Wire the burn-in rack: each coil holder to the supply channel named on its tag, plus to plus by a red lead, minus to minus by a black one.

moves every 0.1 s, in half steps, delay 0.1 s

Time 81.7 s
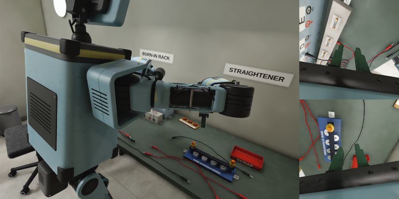C524 R581620439515599503532493594028e567548363 L508620504482597517460509409028e445547508

B502462499
B502463500
B502464500
B501465499
B501465499
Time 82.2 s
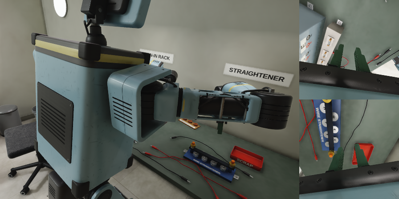C524 R598620426515599503533493594028e584548351 L526620492482597517460509409028e462547496

B502467500
B502469500
B502471500
B501474500
B501476500
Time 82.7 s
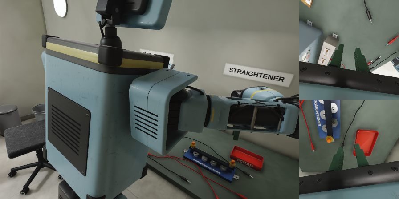C524 R613620416515599502533493594028e598548340 L540620481482597517460509409028e477547485

B501478499
B501481499
B501484500
B501487500
B500490500
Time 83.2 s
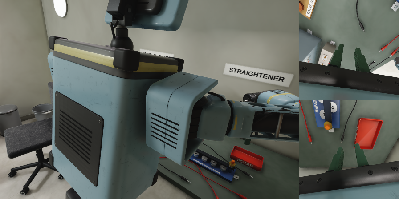C524 R622620409515599503533493594028e608548333 L550620474482597517460509409028e486547479

B500493500
B500496500
hold
hold
R500506500500504500500 L500508500500494500500
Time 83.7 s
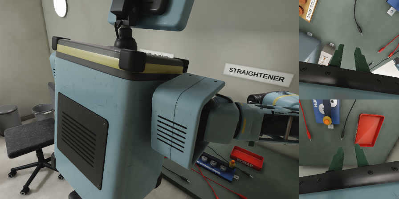C524 R625620406515599503533493594028e610548331 L552620472482597517460509409028e489547476

R500516497498508501500 L500516497498488501500
R502530496498514501500 L499528496497478502500
R503538498500520503500 L500536497495470504500
R502544496498524504500 L501544494496466505500
R502544496498524504500 L501544494496466505500
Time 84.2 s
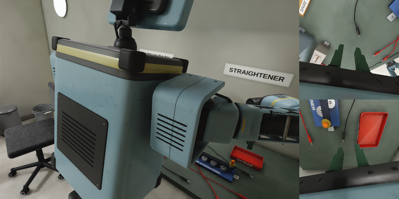C524 R625626406514599500543494590028e610550332 L552626471478597512474506403028e490552475

R502546496498524504500 L501544494495464504500
R500546497497524502500 L501546494495464504500
R500546497498524501500 L501548494495464504500
R503546498500524503500 L502546493498464504500
R502544496498524504500 L502542493498466504500
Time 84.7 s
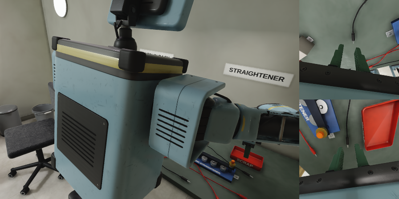C524 R625639405510599495563497578028e610555337 L552638470472596499508501400028e494562468

R502540496500520503500 L501538494497470502500
R500532497500516503500 L500530497497476502500
R500520500498510501500 L500520497498484501500
R500508500500506500500 L500510497500492500500
R500502500500502500500
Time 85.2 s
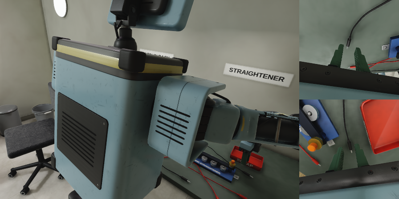C524 R626648404506599492575500566028e610560340 L553648468471595489534500406028e497570462

R500500500
hold
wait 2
L501500502
L502500503
L503500500
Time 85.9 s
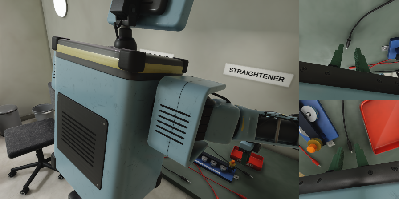C524 R626648404506599492576500565028e610560340 L553648468471595489535500406028e497570462

hold
hold
hold
R502508496500500500492 L494506499500500500492
R507516492 L489516498
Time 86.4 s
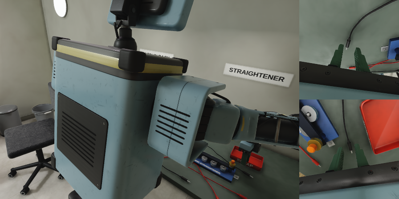C524 R626649404506600492576500565028e610560340 L553648468471595489534500406028e498570461

R509528488500498500500 L484528495
R511534484e498508501 L480534493
R511538484 L480536493498498501500
R509536488 L482536493
R506534491 L489532496
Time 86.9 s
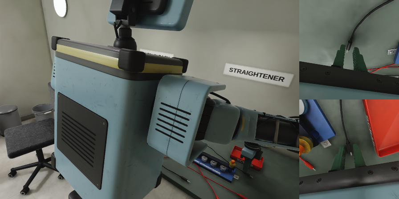C524 R628657400506600492575500566020e610562340 L548656467471595489535500406020e494574464

R503526498 L496524498
R502518499 L500518500
R500512500 L500512500
L500506500
hold
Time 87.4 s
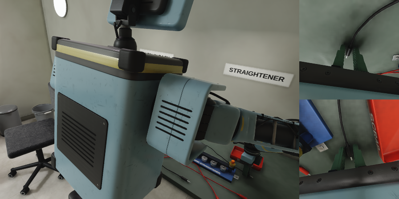C524 R629663400506599492575500566020e609566342 L547662466471595488535499406020e494577462

hold
R500502500500498500480 L500500500500500500480
hold
hold
hold
hold
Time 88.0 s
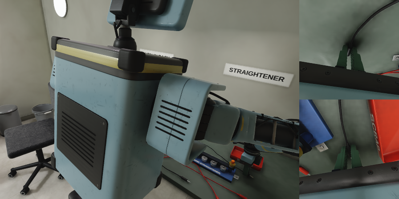C524 R629663400507600492574500567011e609566342 L547662466471595488535500406010e494578462

hold
R497488502500498500500 L498488504500506500500
R494474505500494500500 L495474506502512499500
R490452510500488500500 L492452509502518499500
R484436512500482500500 L486436511500524500500
R479420519500480500500 L484422515500530500500
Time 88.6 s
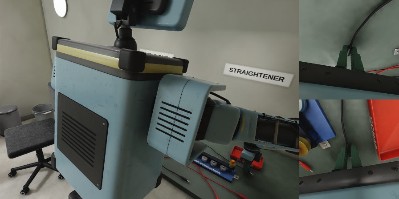C524 R627657401507600493571500570010e610563340 L546656468470595492527500404010e492573468

R474410522500478500500 L482412519502532499500
R471404525500478500500e505456496 L480404520500532497500
R468400527498478501500 L477400523500532500500
R468398527498478501500 L477400523500532500500
R467400530500478500500 L478402524502532499500
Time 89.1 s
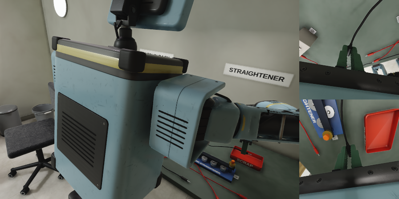C524 R620632407508600495555500584010e611552338 L541631473471596502497501400010e484555481

R462414536500480500500 L472416529502530499500
R451430548498480501500 L464430535500530500500
R438452560498478501500e496474558 L456452544500532500500e447458530
R429468569500478500500e492478569 L449468552502532499500
R423478574500478500500e488486577 L445478557502532499500
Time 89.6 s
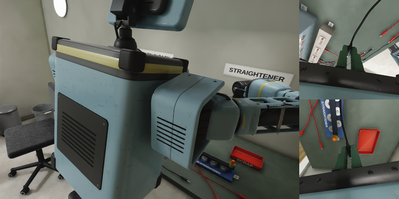C524 R608610419509600496537500593010e610544346 L532610482474596511467502406010e472540489

R423482577500478500500e483490583 L445482557502532499500
R421484578500478500500e477490585 L444484555502532499500
R421482578501478502500e472490585 L444482558502532499500
R421482578501478502500 L444484558502532499500
R420486576500478500500 L442484556502532499500
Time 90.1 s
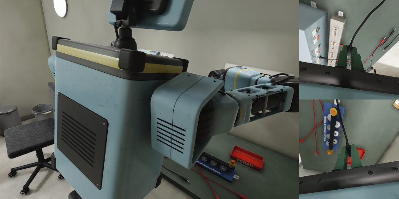C524 R586605440510600498516500599010e605540368 L517605497481596520440504420010e452535497

R421484575500480500500 L444484555502530499500
R423482574500480500500 L446482554502530499500
R426484571503480500500 L447484553502530499500
R433486567503480500500 L452486549500528500500
R449490549500486500500 L465488537500522500500
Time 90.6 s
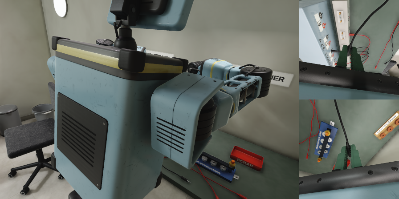C524 R565600461510600500496500600010e591539391 L501600513489596525419506442010e431534500

R466494531500490500500 L477492523502514499500
R485496517 L488496511
hold
hold
hold
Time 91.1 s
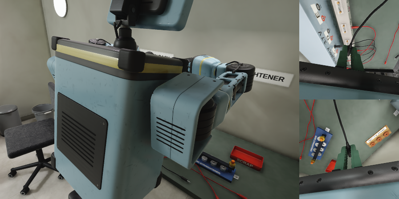C524 R556599469510600501488500599010e584539399 L495598518492596527413507452010e423534500

hold
B499502500
B498506500
B498511500
R496500501 B497516500
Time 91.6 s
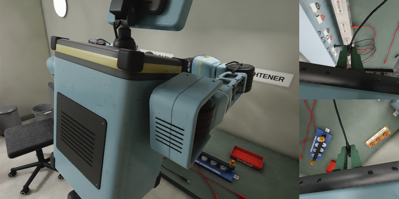C524 R555599469510600501488500599010e583539399 L494598519492596527413506451010e422534500

B495520500
B494524500
B494527500
B493530500
B492532500
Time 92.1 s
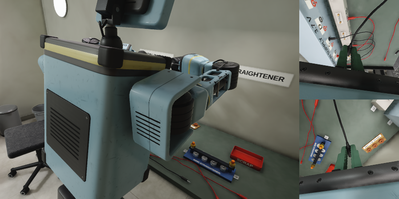C524 R543599475510600501488500599010e572539405 L482598525492596527413506451010e411534506

B492534500
B492535500
B491536500
B491537500
B492536500
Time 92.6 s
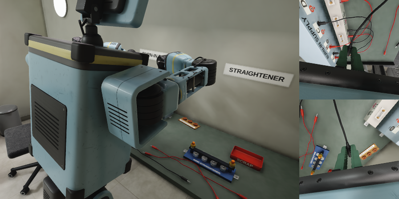C524 R525599484510600501488500599010e555539413 L464598533492596527413506451010e394534514

B492536500
B492534500
B492532500
B493529500
B494526500
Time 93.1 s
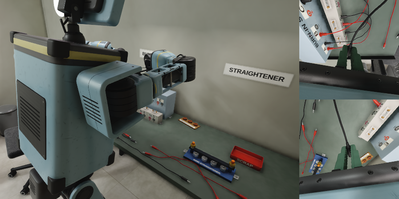C524 R507599492510599501488500599010e537539422 L446598542492596526413507451010e376534523

B495523500
B495519500
B496515501
B497511501
B499507500
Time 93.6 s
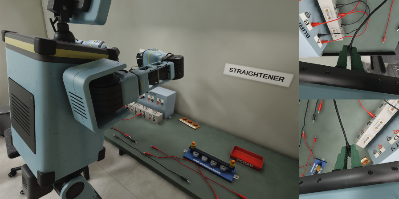C524 R497599497510599501488500599010e526539427 L436598547492596526413507451010e365534528

hold
hold
hold
hold
hold
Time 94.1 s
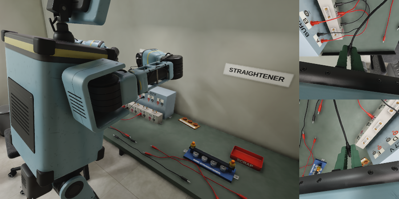C524 R497599498510600501488500599010e524539428 L435598547492596527413506451010e363534529

hold
hold
hold
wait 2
B502505500
B504513500
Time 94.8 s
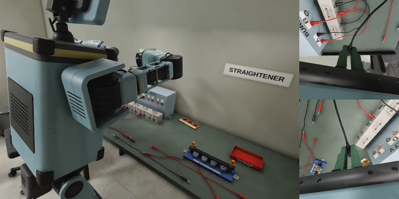C524 R496599498510600501488500599010e524539428 L435598547492596527413506451010e363534529

B506521500
B507525500
B507524500
B505518500
B503509500
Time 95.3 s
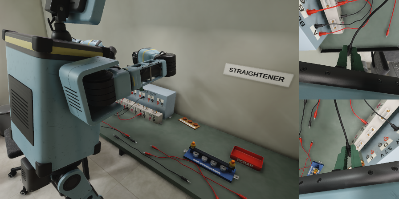C524 R490599507510599501488500599010e518539437 L428599557492596526413507451010e357534538

hold
hold
hold
hold
hold
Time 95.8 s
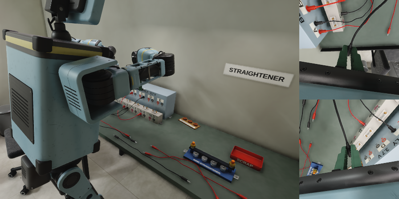C524 R489599508510600501488500599010e517539439 L428598558492596527413506451010e356534540

hold
hold
R500508500500496500500 L512508496500506500500
R497518500500492500500 L525518493500512500500
R497532500500486500500 L541530491502522499500
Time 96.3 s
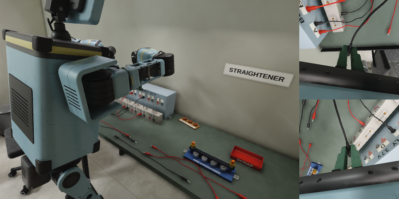C524 R489599509510600501487500599010e517539439 L428599558493596527412507453010e356535540

R499540498500482500500 L556540488502528499500
R498546497500478500500 L565548483502532499500
R498550497500476500500 L569548482502536496500
R496552498500476500500 L568548483502536496500
R496552501500476500500 L568550483500536497500
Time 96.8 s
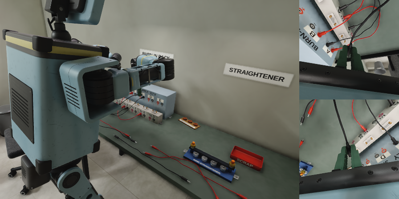C524 R488611508509600503469500595010e517545439 L444610555501596528403508478010e368540541

R500558503500478500500 L560546490502536499500
R504566505503478500500 L550542497503536498500
R505572506503476500500 L539536505502536496500
R507578510500476500500 L531532511502536496500
R507582512500476500500 L528530514502536499500
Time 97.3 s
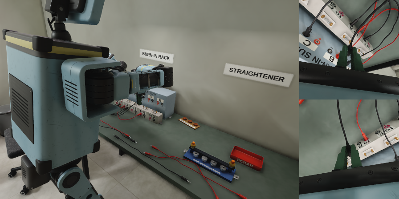C524 R488628509508599506449500586010e517555439 L459623553513595527401510512010e378547540

R508584514500476500500 L527530515502536499500e513514497
R510578513502478499500 L525528516503536498500
R508572511502478499500 L523526517503536498500
R506558511500478500500 L521520517502534499500
R507546510500480500500 L521514517500530497500
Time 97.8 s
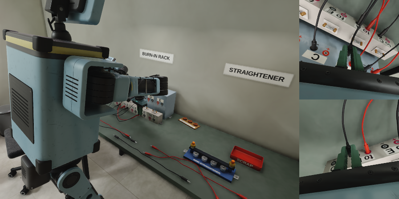C524 R490650512507599507431500572010e512567441 L466631557523595523412511546010e381552539

R506530508500484500500 L515510513500522497500
R504520505500490500500 L510506510502516499500
L504502505
R500502500500498500500 L501500502500502500500
hold
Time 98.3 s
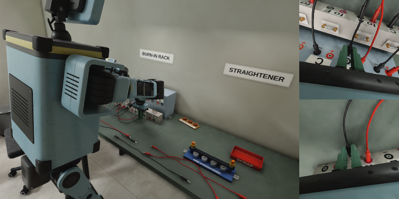C524 R491658514506600508422500563010e509572442 L470633560529594518422512562010e382555538

hold
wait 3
L499500498
hold
hold
hold
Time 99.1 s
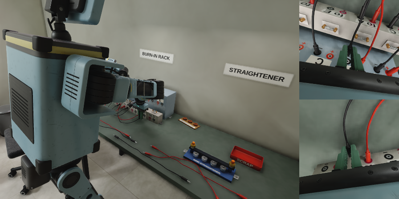C524 R491658514506600508422500562010e509572442 L470633560529594518422512562010e382555538

R501500504 L499498506
R502498509500498500500 L500498510
R501498512 L501498512500500503500
R501500512498498501500 L503500510
R506500511 L504500512
R508500511 L506500511
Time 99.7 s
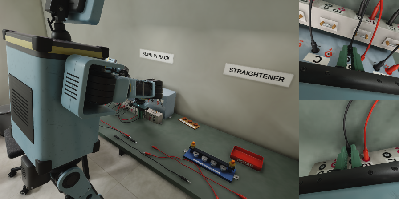C524 R492657516506600507421500561010e506573444 L470633562527595518422511562010e384555538

R510500513 L510498513
R512500516502500499500 L515500516
R518498524503500498500 L517500522503498498500
R523498530506500495500 L523500530506498495500
R525500533 L525500533506500495500
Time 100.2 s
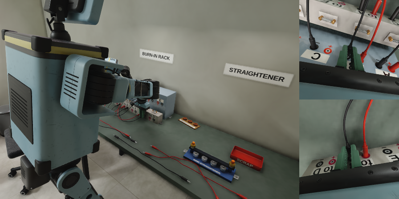C524 R494658519506600507421500561010e503574446 L472633565527595518422511561010e387557537

R529500538 L529500538
R527500535508500494500 L529500538507500492500
R523500530509500496500 L524502532
R515500523508498497500 L517500522505500494500
R509498516504498499500 L511500514504500495500
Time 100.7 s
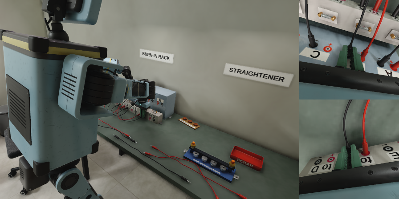C524 R495658521507600506421502561010e499575448 L473633567526595518422510562010e390558536

R505498506503500500500 L504500505502500496500
R499498498503500500500 L499500498500500497500
R499498498 L499500498
L499500498
hold
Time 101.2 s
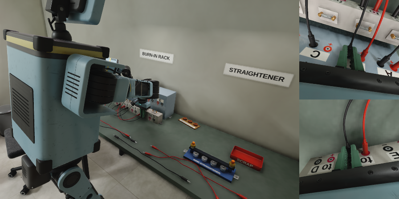C524 R495658521506600507421501561010e503573446 L473633567527595517422511562010e387557537

R499498498500500500500
R499498498500500500518 L499500498500500500518
hold
hold
hold
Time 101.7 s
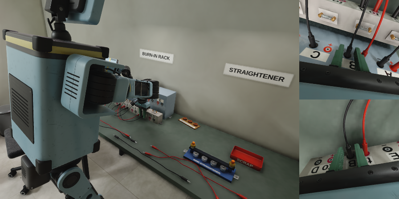C524 R495658520506600507421501561028e503574446 L473633566527595517422511562028e387557537

R500498500 L498498501
R500486500 L496488498
R499470498 L492474496502498499500
R496448495500506500500 L482462493500494500500
R493430490499512498500 L472458493500490500500
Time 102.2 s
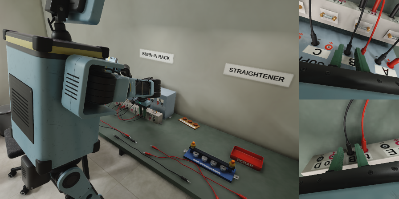C524 R495653520506600507421501562028e504571446 L471629566527594518421511561028e385555538

R492414489500522497500 L462462496501482502500
R488408484501530494500 L455470497500474503500e466466508
R489410476501534494500 L447478490500470503500
R489420468501536494500 L440482481500470503500
R489440456501536494500 L433488465498470504500
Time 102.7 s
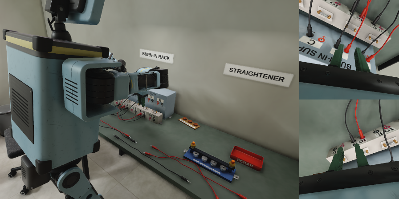C524 R492630515512599506440503580028e512557443 L459621563521595524410509542028e376547540

R486456443501536494500 L428490452498468504500
R485472434499538496500e525468476 L422496441500468503500
R484484429498538494500 L421500437501468504500
R483498425500538493500 L419510436501468504500
R482512423501536494500 L420520438500468503500
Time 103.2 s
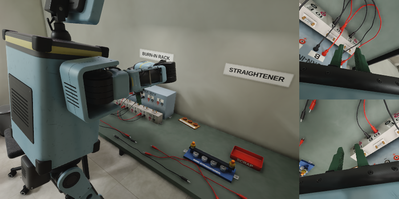C524 R488620498519598501471505596028e519548437 L438619548510595529401506513028e361543541

R482522421501536494500 L421526439498468504500e463508498
R483528418501538494500 L421532439498468504500e469510499
R481532419501538494500 L421534439500468503500
R481536419500538493500 L421536439500470503500
R482532421500538493500 L422532441500470503500
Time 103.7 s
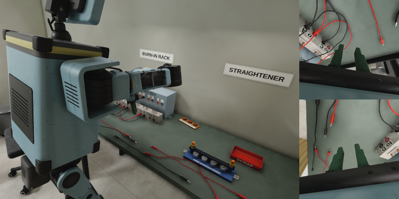C524 R483628475524597495506504600028e525550431 L416627531499595530401504483028e351546541

R480536425501536494500 L424538440498468504500
R484544437501536494500 L430544441498468504500e488530497
R491552452501538494500 L434552443501468504500e498536497
R493556468501536494500 L443556445501470504500e502544496
R495556481501532494500 L451556449500472503500e505546496
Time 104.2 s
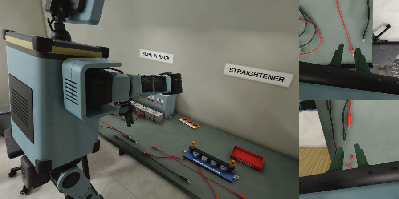C524 R479639458526596487541502591028e526559428 L396639515487595528411501455028e345555540

R496546488502524496500 L462546461500478503500
R498530491500516497500 L476532475500486500500
R500512497 L489514488500494500500
R499504498500502500500
hold
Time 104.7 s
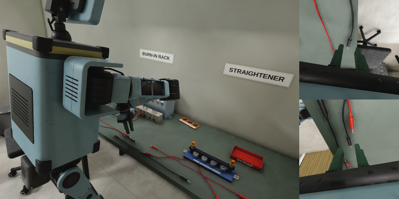C524 R478648455527595483555500583028e525566428 L389648507482595526418500443028e346564539

hold
R503508498500500500492 L498508504500500500492
R506516495 L495516506501500502500
R512528493 L490526510
R516536491 L489532516504500502500
R514538489 L488536517
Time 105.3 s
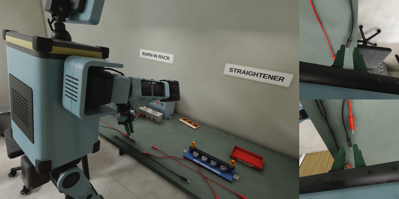C524 R479652454526595483555500583020e525568427 L388651508481595526418499443020e345565538

R512536493 L490536513503500500500
R508532494 L493530508
R503526498 L497524502501500502500
R500518500 L501518502
R500512500 L500512500
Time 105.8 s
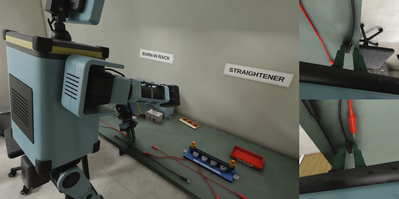C524 R482661452526595483555500583020e525573425 L386660511480594529418500443020e345569537

hold
L500504500
hold
R500506500500500500480 L500504500500500500480
hold
hold
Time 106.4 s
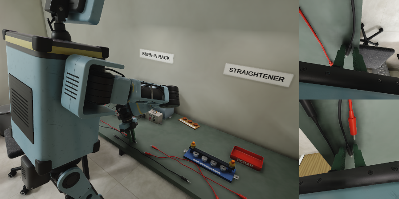C524 R482662452526595482555500583014e525574425 L385661511479593529418499443012e346570537

hold
hold
hold
R504494505503494500500 L508492504499504496500
R504480505503490500500 L515478506499508496500
R502456503502484499500 L522456506499514496500e499468506
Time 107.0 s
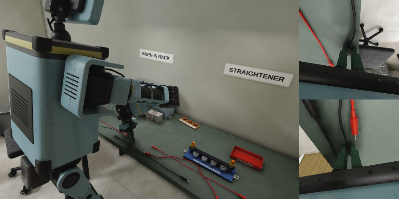C524 R482661452526595483554500584010e525573425 L386661511480594529417500444010e346570537

R501440504500478500500 L530440507501520494500
R504430509501474502500 L543432510501522494500
R505426514503472500500 L554428514501522494500
R509422518503470500500e512436499 L566424517500524493500
R511424522500472500500 L576424520500524493500
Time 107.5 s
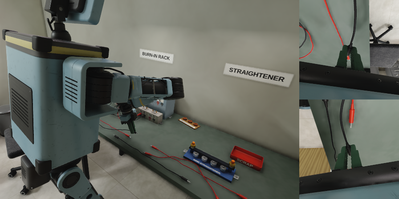C524 R483645455529595492535498594010e528562424 L396645514491594532409505459010e346560539

R516432528500472500500 L583432520501524494500
R520446533503472500500 L589446520501524494500e546458508
R523460543503472500500 L597460522500526493500e554466504
R528472549503472500500 L604472521500526493500e558478504
R530482553503472500500 L607482522500524493500e563488500
